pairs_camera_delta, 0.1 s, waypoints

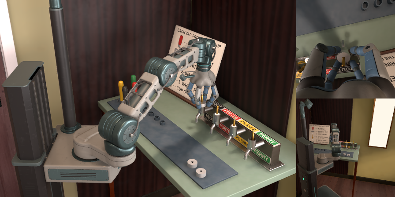R 237 14 1860, 1 88 47, 43 -43 79, 46, tips 0 -33 158, 31 0 157, 0 32 157, -32 0 157. Base. Camera 1011, -2 -89 -46

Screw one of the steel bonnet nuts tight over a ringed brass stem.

position x=+1 y=+1 z=-5 rotation rx=-1.4 ry=-50.6 rz=-27.5 grip=-2 thumb thumb_x=+0 thumb_y=+1 thumb_z=+0 index index_x=-1 index_y=+0 index_z=+0 middle middle_x=+0 middle_y=-1 middle_z=+0 ring ring_x=+1 ring_y=+0 ring_z=+0
